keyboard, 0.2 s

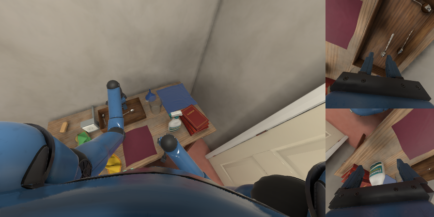R 34 702 212, 3 95 31, -99 0 12, 94. L -313 716 500, 0 100 -1, -67 1 74, 36. Base. Camera 885, 0 83 56, 100 0 0

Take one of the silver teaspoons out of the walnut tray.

L> a15 r2 w18 e7
